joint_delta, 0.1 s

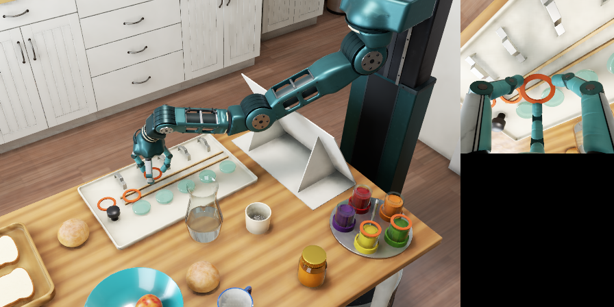R joints 29 56 46 -27 -71 -137, 597 -344 68, 0 0 -100, -33 94 0, 51, tips 0 -33 152, 30 17 152, -30 17 151. Torso joints 559. Base. Camera 1209 698 1155, -51 -57 -65, -74 67 0

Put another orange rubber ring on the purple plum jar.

R511521568519425445485t500506498i491494497m509495497 B500500500
